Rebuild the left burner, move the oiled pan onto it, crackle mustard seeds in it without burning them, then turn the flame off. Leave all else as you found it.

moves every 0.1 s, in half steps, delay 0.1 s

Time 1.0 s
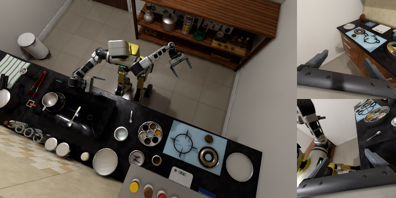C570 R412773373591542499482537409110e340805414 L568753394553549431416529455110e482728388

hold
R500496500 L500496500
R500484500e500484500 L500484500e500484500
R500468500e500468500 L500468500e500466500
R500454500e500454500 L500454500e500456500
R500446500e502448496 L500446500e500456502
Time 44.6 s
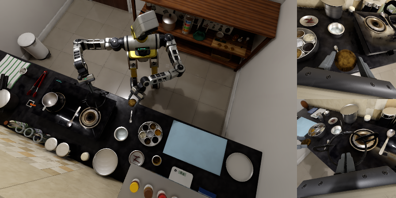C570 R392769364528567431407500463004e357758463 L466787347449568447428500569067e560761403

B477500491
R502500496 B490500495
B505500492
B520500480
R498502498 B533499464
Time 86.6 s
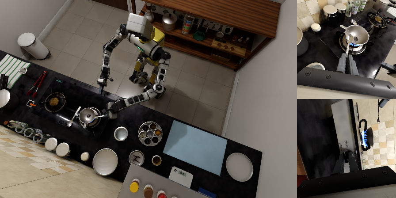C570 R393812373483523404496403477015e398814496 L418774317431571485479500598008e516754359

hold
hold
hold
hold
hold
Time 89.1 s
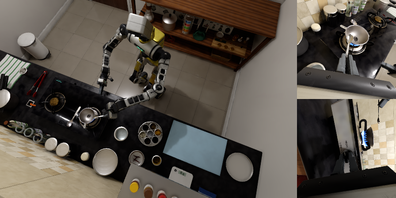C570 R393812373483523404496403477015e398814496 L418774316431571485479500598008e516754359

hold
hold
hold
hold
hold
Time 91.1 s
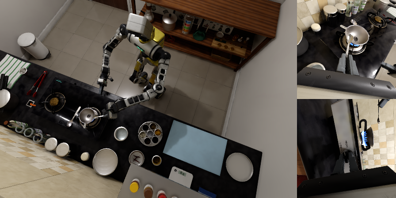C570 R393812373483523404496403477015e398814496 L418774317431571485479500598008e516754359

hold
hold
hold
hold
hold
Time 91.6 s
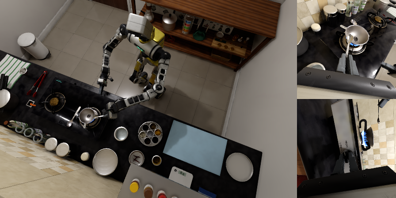C570 R393812373483523404496403477015e398814496 L418774317431571485479500598008e516754359

hold
hold
hold
hold
hold
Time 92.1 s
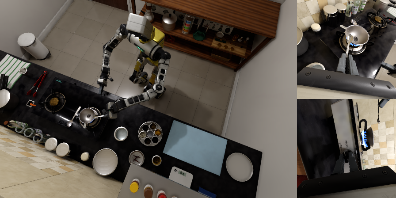C570 R393812373483523404496403477015e398814496 L418774316431571485479500598008e516754359

hold
hold
hold
hold
hold
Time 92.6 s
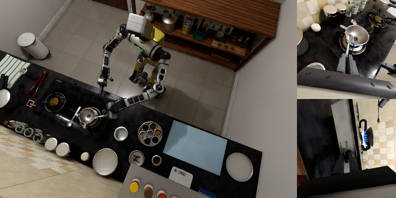C570 R393812373483523404496403477015e398814496 L418774316431571485479500598008e516754359

hold
hold
hold
hold
hold
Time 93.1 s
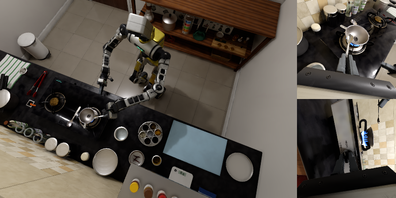C570 R393812373483523404496403477015e398814496 L418774316431571485479500598008e516754359

hold
hold
hold
hold
hold
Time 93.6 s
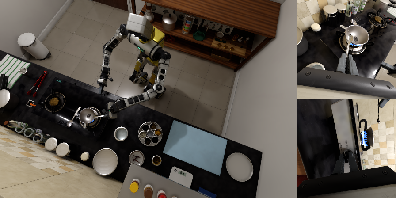C570 R393812373483523404496403477015e398814496 L418774316431571485479500598008e516754359

hold
hold
hold
hold
hold
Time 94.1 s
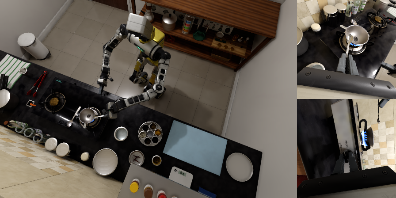C570 R393812373483523404496403477015e398814496 L418774316431571485479500598008e516754359

hold
hold
hold
hold
hold
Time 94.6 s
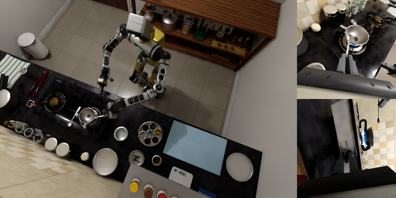C570 R393812373483523404496403477015e398814496 L418774317431571485479500598008e516754359

hold
hold
hold
hold
hold
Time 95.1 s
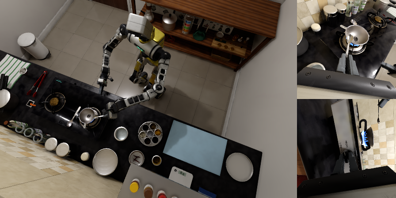C570 R393812373483523404496403477015e398814496 L418774316431571485479500598008e516754359

hold
hold
hold
hold
hold
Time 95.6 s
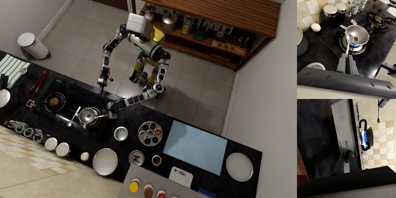C570 R393812373483523404496403477015e398814496 L418774316431571485479500598008e516754359

hold
hold
hold
hold
hold
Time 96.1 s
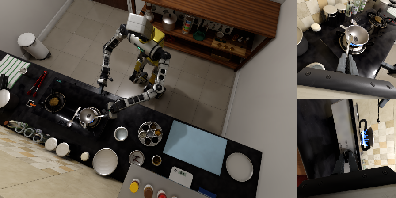C570 R393812373483523404496403477015e398814496 L418774316431571485479500598008e516754359

hold
hold
hold
hold
hold
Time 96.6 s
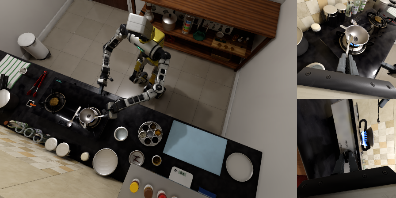C570 R393812373483523404496403477015e398814496 L418774316431571485479500598008e516754359

hold
hold
hold
hold
hold
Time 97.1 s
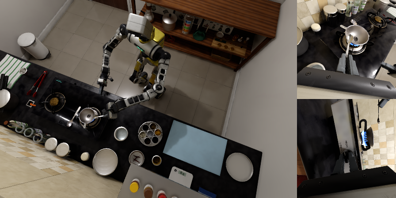C570 R393812373483523404496403477015e398814496 L418774316431571485479500598008e516754359

hold
hold
hold
hold
hold
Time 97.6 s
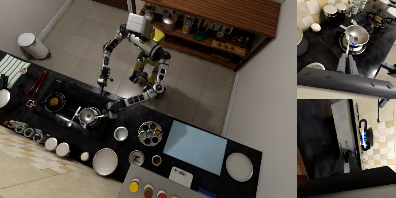C570 R393812373483523404496403477015e398814496 L418774316431571485479500598008e516754359

hold
hold
hold
hold
hold
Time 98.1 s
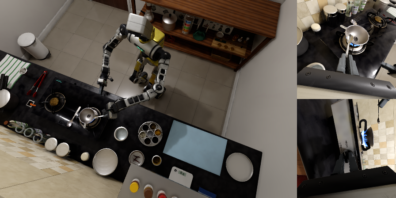C570 R393812373483523404496403477015e398814496 L418774316431571485479500598008e516754359

hold
hold
hold
hold
hold
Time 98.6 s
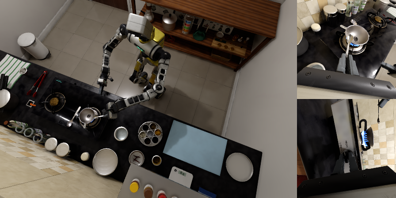C570 R393812373483523404496403477015e398814496 L418774316431571485479500598008e516754359

hold
hold
hold
hold
hold
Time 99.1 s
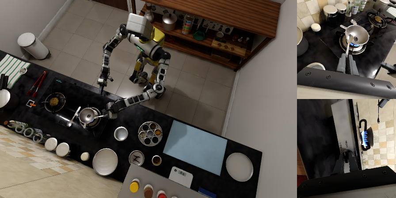C570 R393812373483523404496403477015e398814496 L418774316431571485479500598008e516754359

hold
hold
hold
hold
hold
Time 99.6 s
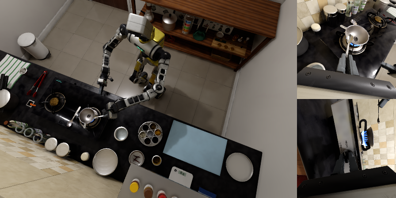C570 R393812373483523404496403477015e398814496 L418774316431571485479500598008e516754359

hold
hold
hold
hold
hold
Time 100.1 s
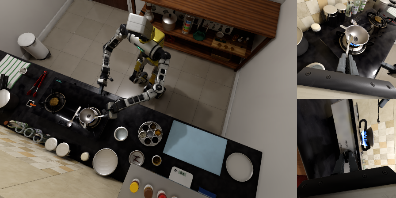C570 R393812373483523404496403477015e398814496 L418774316431571485479500598008e516754359

hold
hold
hold
hold
hold
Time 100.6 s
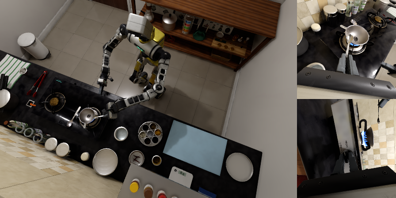C570 R393812373483523404496403477015e398814496 L418774316431571485479500598008e516754359

hold
hold
hold
hold
hold
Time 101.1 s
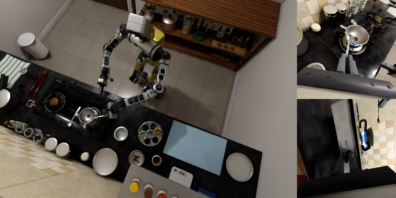C570 R393812373483523404496403477015e398814496 L418774316431571485479500598008e516754359

hold
hold
hold
hold
hold
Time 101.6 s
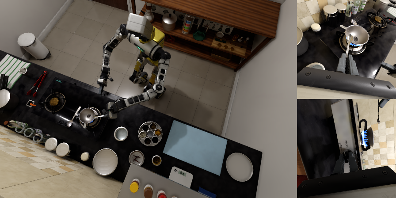C570 R393812373483523404496403477015e398814496 L418774316431571485479500598008e516754359

hold
hold
hold
hold
hold
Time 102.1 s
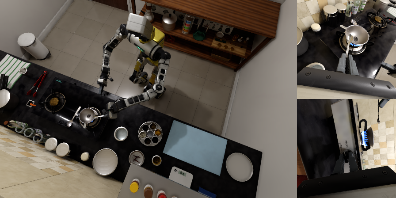C570 R393812373483523404496403477015e398814496 L418774316431571485479500598008e516754359

hold
hold
hold
hold
hold
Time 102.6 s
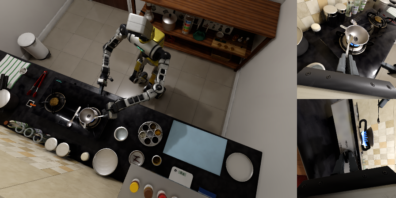C570 R393812373483523404496403477015e398814496 L418774316431571485479500598008e516754359

hold
hold
hold
hold
hold
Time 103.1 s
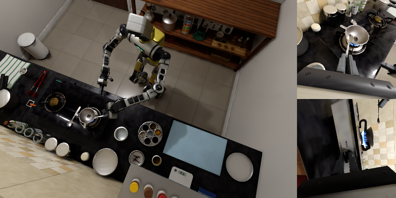C570 R393812373483523404496403477015e398814496 L418774316431571485479500598008e516754359

hold
hold
hold
hold
hold
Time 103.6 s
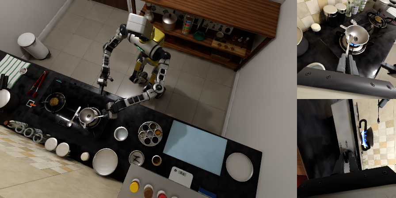C570 R393812373483523404496403477015e398814496 L418774316431571485479500598008e516754359

hold
hold
hold
hold
hold
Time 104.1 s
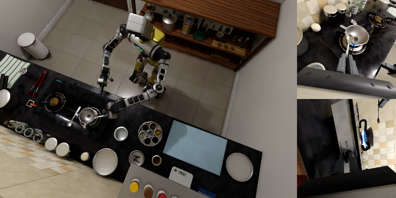C570 R393812373483523404496403477015e398814496 L418774316431571485479500598008e516754359

hold
hold
hold
hold
hold
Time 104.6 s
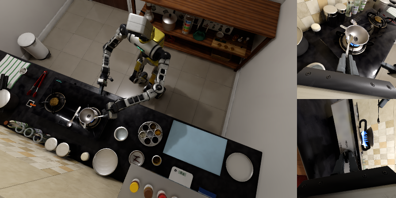C570 R393812373483523404496403477015e398814496 L418774316431571485479500598008e516754359

hold
hold
hold
hold
hold
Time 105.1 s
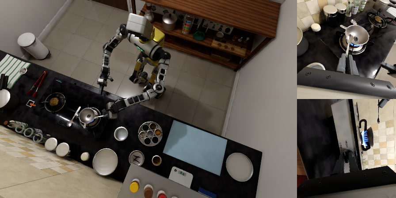C570 R393812373483523404496403477015e398814496 L418774316431571485479500598008e516754359

hold
hold
hold
hold
hold
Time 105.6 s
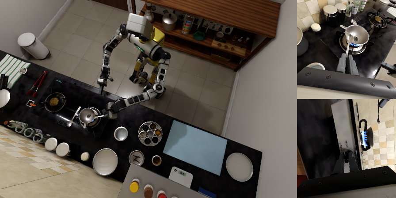C570 R393812373483523404496403477015e398814496 L418774316431571485479500598008e516754359

hold
hold
hold
hold
hold
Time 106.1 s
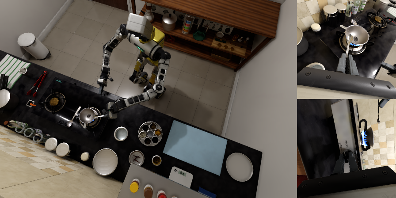C570 R393812373483523404496403477015e398814496 L418774316431571485479500598008e516754359

hold
hold
hold
hold
hold
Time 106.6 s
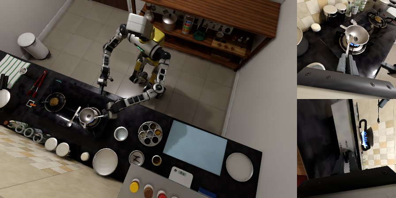C570 R393812373483523404496403477015e398814496 L418774316431571485479500598008e516754359

hold
hold
hold
hold
hold
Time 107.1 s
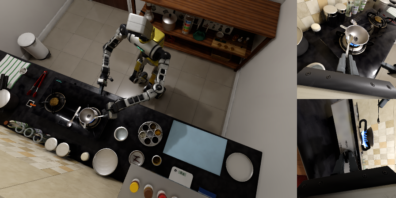C570 R393812373483523404496403477015e398814496 L418774316431571485479500598008e516754359

hold
hold
hold
hold
hold
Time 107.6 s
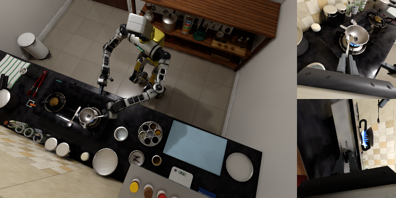C570 R393812373483523404496403477015e398814496 L418774316431571485479500598008e516754359

hold
hold
hold
hold
hold
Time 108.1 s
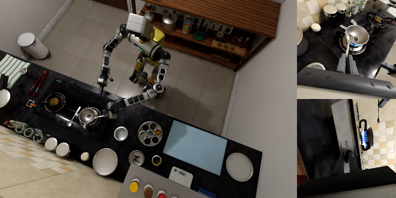C570 R393812373483523404496403477015e398814496 L418774316431571485479500598008e516754359

hold
hold
hold
hold
hold
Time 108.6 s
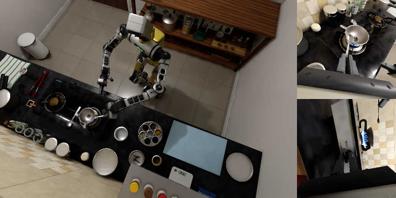C570 R393812373483523404496403477015e398814496 L418774316431571485479500598008e516754359

hold
hold
hold
hold
hold
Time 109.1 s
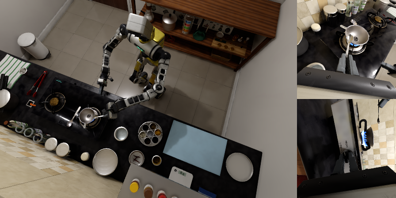C570 R393812373483523404496403477015e398814496 L418774316431571485479500598008e516754359

hold
hold
hold
hold
hold
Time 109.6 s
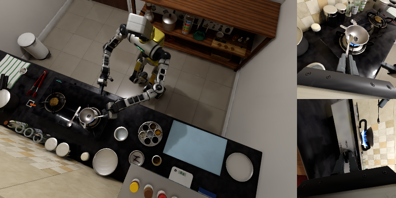C570 R393812373483523404496403477015e398814496 L418774316431571485479500598008e516754359

hold
hold
hold
hold
hold
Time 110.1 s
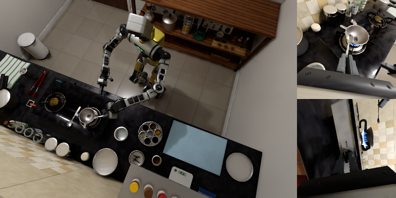C570 R393812373483523404496403477015e398814496 L418774316431571485479500598008e516754359

hold
hold
hold
hold
hold
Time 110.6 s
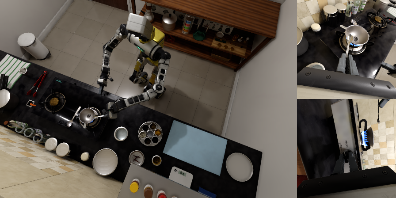C570 R393812373483523404496403477015e398814496 L418774316431571485479500598008e516754359

hold
hold
hold
hold
hold
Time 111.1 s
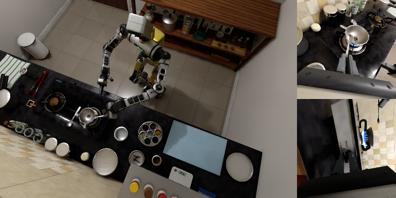C570 R393812373483523404496403477015e398814496 L418774316431571485479500598008e516754359

hold
hold
hold
hold
hold
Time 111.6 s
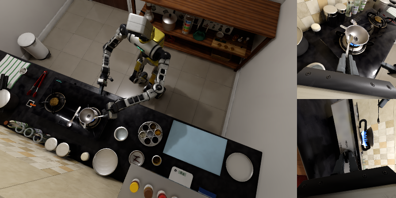C570 R393812373483523404496403477015e398814496 L418774316431571485479500598008e516754359

hold
hold
hold
hold
hold
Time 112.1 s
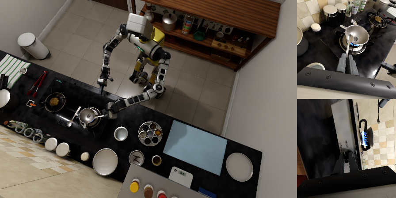C570 R393812373483523404496403477015e398814496 L418774316431571485479500598008e516754359

hold
hold
hold
hold
hold
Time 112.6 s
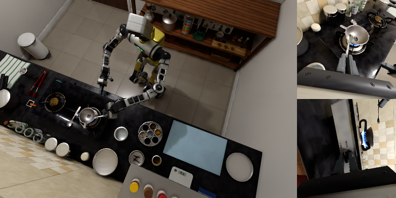C570 R393812373483523404496403477015e398814496 L418774316431571485479500598008e516754359

hold
hold
hold
hold
hold
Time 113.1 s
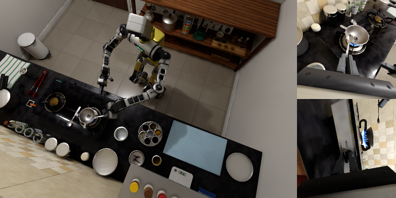C570 R393812373483523404496403477015e398814496 L418774316431571485479500598008e516754359

hold
hold
hold
hold
hold
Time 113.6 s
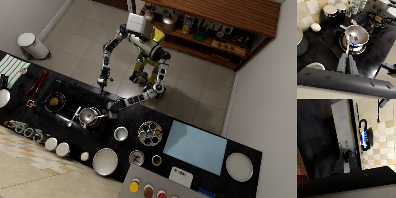C570 R393812373483523404496403477015e398814496 L418774316431571485479500598008e516754359

hold
hold
hold
hold
hold
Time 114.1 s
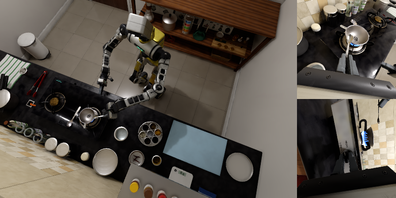C570 R393812373483523404496403477015e398814496 L418774316431571485479500598008e516754359

hold
hold
hold
hold
hold
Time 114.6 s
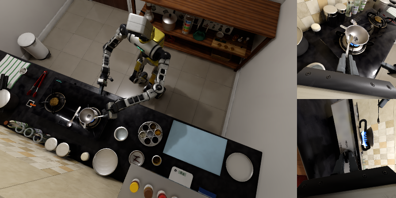C570 R393812373483523404496403477015e398814496 L418774316431571485479500598008e516754359

hold
hold
hold
hold
hold
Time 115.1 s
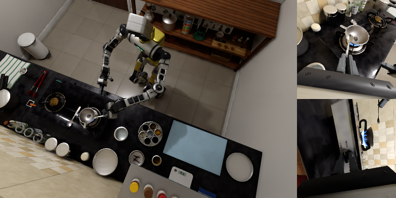C570 R393812373483523404496403477015e398814496 L418774316431571485479500598008e516754359

hold
hold
hold
hold
hold
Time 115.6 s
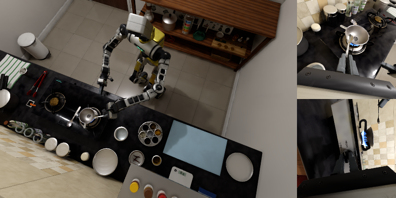C570 R393812373483523404496403477015e398814496 L418774316431571485479500598008e516754359

hold
hold
hold
hold
hold
